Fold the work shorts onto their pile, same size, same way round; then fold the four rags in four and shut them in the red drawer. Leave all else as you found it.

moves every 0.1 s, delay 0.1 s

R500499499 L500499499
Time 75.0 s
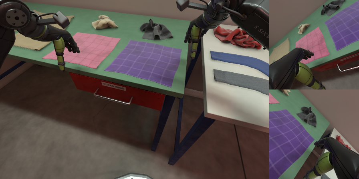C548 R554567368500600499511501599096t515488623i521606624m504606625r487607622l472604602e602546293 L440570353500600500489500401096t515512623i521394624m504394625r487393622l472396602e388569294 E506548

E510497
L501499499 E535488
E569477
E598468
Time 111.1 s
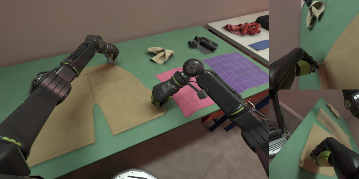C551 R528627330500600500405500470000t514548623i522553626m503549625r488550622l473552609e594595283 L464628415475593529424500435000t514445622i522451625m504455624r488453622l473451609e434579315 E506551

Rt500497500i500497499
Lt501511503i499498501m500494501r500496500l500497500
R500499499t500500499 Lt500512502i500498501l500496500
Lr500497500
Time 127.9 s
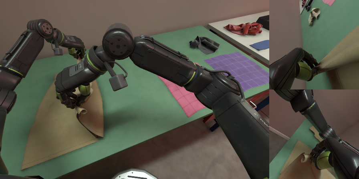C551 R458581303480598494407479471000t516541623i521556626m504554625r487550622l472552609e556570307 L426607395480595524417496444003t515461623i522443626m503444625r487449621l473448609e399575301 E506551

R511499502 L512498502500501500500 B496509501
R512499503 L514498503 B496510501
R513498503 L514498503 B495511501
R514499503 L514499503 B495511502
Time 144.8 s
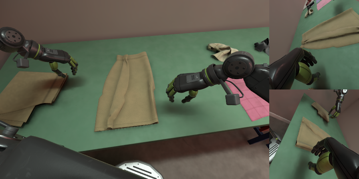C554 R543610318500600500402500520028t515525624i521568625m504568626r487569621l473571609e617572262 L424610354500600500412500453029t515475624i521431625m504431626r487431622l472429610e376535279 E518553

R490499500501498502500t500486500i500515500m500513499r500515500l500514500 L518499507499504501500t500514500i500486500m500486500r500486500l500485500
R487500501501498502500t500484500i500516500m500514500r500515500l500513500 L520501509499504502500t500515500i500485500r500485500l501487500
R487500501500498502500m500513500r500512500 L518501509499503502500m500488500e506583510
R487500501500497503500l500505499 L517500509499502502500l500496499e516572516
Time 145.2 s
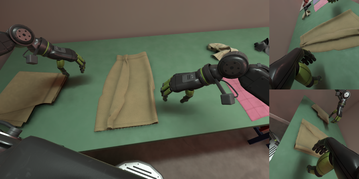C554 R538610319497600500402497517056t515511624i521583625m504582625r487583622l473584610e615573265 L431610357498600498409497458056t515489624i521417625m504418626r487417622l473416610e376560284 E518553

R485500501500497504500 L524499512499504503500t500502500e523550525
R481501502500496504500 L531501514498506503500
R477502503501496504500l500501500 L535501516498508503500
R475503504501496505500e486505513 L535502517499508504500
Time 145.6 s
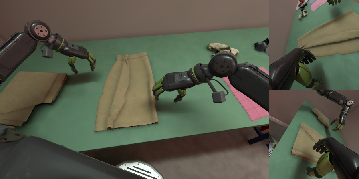C554 R530610320492600500401492512061t515509624i521584625m504584625r487585622l473587609e612575268 L442610363494600496407494464060t515491624i521416625m504416626r487416622l472414609e385575293 E518553

R475504505500495505500 L535503516499508504500
R475504505501495505500 L534503514498508503500
R474505504501496505500 L533504513498508503500
R474505505501496505500 L532505513499508503500
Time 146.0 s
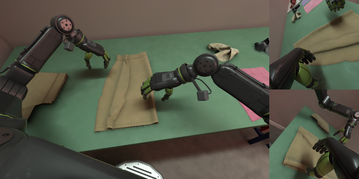C554 R519613323485599500401485505061t515509624i521584625m504585625r487585622l472587609e605578273 L456612370488599495404487476060t515491624i521416625m504416626r487416621l472413609e400581307 E518553

R474505505501495505500 L532505513499507503500
R474506506500495505500 L532506512499507503500
R474507506500496504500 L531506511499508503500
R474507506501496504500 L530507510499507504500
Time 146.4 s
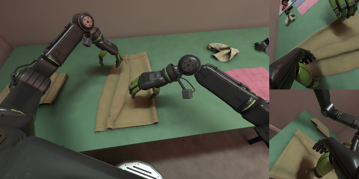C554 R505616326477597498403477497061t515509624i521584625m504585625r487585622l472587609e593584280 L471616377482598494402482489060t515491624i521416625m504416626r487416621l472413609e418582319 E518553

R472509507501497504500 L531508510499505503500
R470512509 L533511510
R469516509e471503512 L531515509
R472519508 L525520507
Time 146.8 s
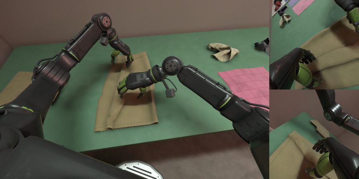C554 R492622330474597498404474495061t515509624i521584625m504585625r487585622l472587609e581587284 L485622382479598493402479494060t515491624i521416625m504416626r487416622l472413609e433581324 E518553

R479520504 L516521504
R488519500 L507519501
R495514499 L502513499
L501506498
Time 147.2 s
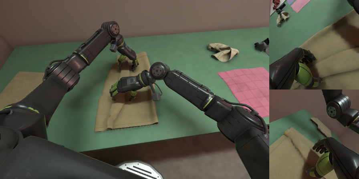C554 R486630332474597498404474494061t515509624i521584625m504585625r487585622l472587609e575589285 L489630383479598493402479494060t515491624i521416625m504416626r487416622l472413609e437583324 E518553

R500500498
hold
hold
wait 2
L500498499
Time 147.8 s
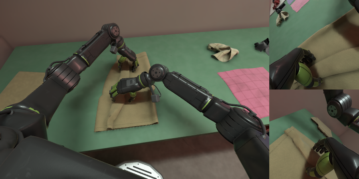C554 R485631331474597499404474495061t515509624i521584625m504585625r487585622l472587609e574590285 L489631384480598494402479494060t515491624i521416625m504416626r487416621l472413609e437584324 E518553

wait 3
R498499498 L498499498
R495499498 L495499497
R491498497 L492498496
R489498496 L490498496
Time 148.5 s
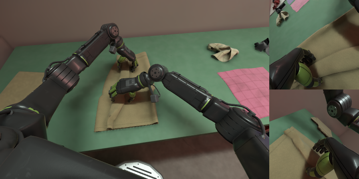C554 R484631331474597499404474494061t515509624i521584625m504585625r487585622l472587609e573590285 L487631383480598494402479494060t515491624i521416625m504416626r487416621l472413609e436584324 E518553

R489498495 L489499496
R489499495 L490499496
R489499496 L490498496
R489499496 L489498496
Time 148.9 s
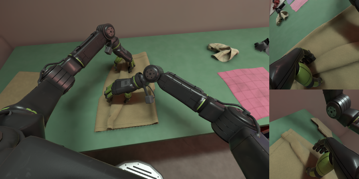C554 R479631330474597499404474494061t515509624i521584625m504585625r487585622l472587609e571591286 L483631382480598494402479494060t515491624i521416625m504416626r487416621l472413609e432585323 E518553

R488498495e492496505 L489499496
R488498495e493494506 L489499496
R488498496e493494505 L490498495
R489499495e493494505 L490498495
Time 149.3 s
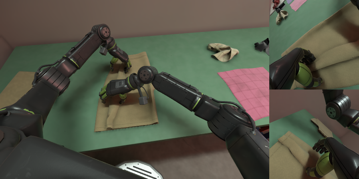C554 R473631328475597499403475495061t515509624i521584625m504585625r487585622l472587609e567588288 L478630381480598494402479494060t515491624i521416625m504416626r487416621l472413609e427586321 E518553

R491498496e494494505 L492499496
R494498497e495495504 L495499497
Re497497502 L497498498
hold
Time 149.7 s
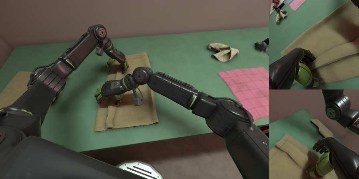C554 R470630327475597499403475495061t515509624i521584625m504585625r487585622l472587609e566587289 L475630380480598494402479494060t515491624i521416625m504416626r487416621l472413609e425586320 E518553

R501499499
L501499499
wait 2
R498499498 L498498498
R495499497e495495504 L495498498
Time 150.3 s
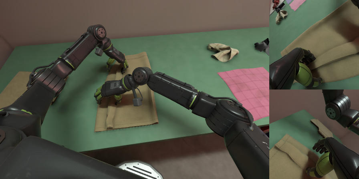C554 R470631328474597499403474495061t515509624i521584625m504585625r487585622l472587609e566586289 L474631380480598494402479494060t515491624i521416625m504416626r487416621l472413609e425586320 E518553

R491499497e493492506 L492499497
R489498496e492493505 L490499496
R489499495e491497503 L488499496
R489498496 L488498496
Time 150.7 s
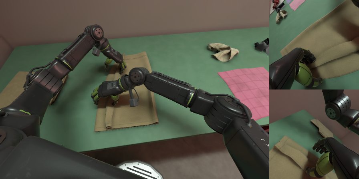C554 R466630327475597499403475495061t515509624i521584625m504585625r487585622l472587609e563583291 L470630379480598494402479494060t515491624i521416625m504416626r487415621l472413609e421586318 E518553

R489499496 L489499496
R489499496 L489499497
R489499496 L489498497
R489499496 L489498496
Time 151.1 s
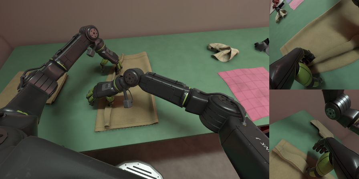C554 R461631326475597499403475495061t515509624i521584625m504585625r487585622l472587609e560583291 L466631378479598494402479494060t515491624i521416625m504416626r487415621l472413609e418586317 E518553

R489499496 L488499496
R489498496 L489499496
R489498496 L489498496
R489499496500499500500 L489499496
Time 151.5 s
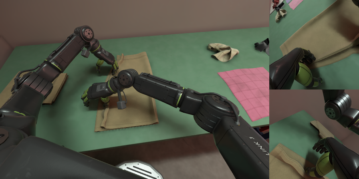C554 R456631325475597499403475495061t515509624i521584625m504585625r487585622l472587609e556583292 L460630377480598494402479494060t515491624i521416625m504416626r487415621l472413609e415586315 E518553

R489499496 L489499496
R489499496 L489499497
R491499496 L491498497
R494499497 L494499497
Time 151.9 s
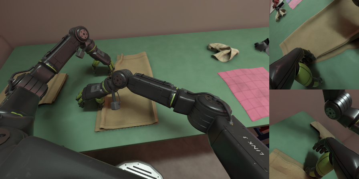C554 R451631323475597499403475494061t515509624i521584625m504585625r487585622l472587609e550583292 L455631376480598494402479494060t515491624i521416625m504416626r487415621l472413609e411586313 E518553

L497499498
hold
hold
hold
